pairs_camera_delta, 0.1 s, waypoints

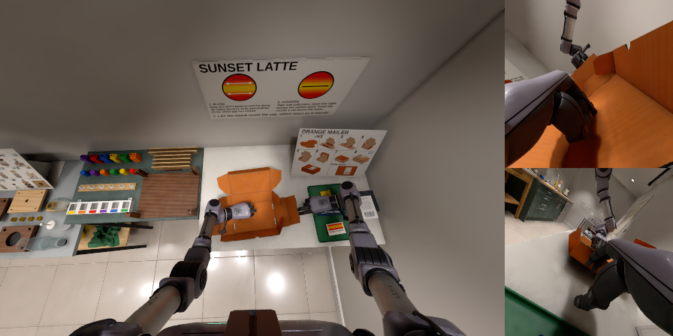R 275 222 895, -38 38 84, -92 -2 -40, 62, tips 15 9 125, 24 87 126, 5 84 126, -11 40 66, -27 37 60. L 2 243 939, 51 15 85, -85 27 46, 0, tips 21 -44 80, 20 -46 124, 5 -44 74, -11 -40 66, -27 -37 60. Base. Camera 976, 0 -36 -93

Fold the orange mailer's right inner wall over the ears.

R: position x=-83 y=+2 z=-33 rotation rx=-0.5 ry=-3.2 rz=+1.3 grip=-4 thumb thumb_x=+0 thumb_y=+4 thumb_z=+0 index index_x=+0 index_y=-2 index_z=+0 middle middle_x=+0 middle_y=-3 middle_z=-1 ring ring_x=+0 ring_y=+0 ring_z=+0 little little_x=+0 little_y=+0 little_z=+0 | L: position x=-4 y=+12 z=+10 rotation rx=-0.2 ry=-1.5 rz=+0.7 thumb thumb_x=+0 thumb_y=+0 thumb_z=+0 index index_x=-1 index_y=+15 index_z=-7 middle middle_x=+0 middle_y=+0 middle_z=+0 ring ring_x=+0 ring_y=+0 ring_z=+0 little little_x=+0 little_y=+0 little_z=+1 | base forward=+0 left=+0 turn_left=+0.0
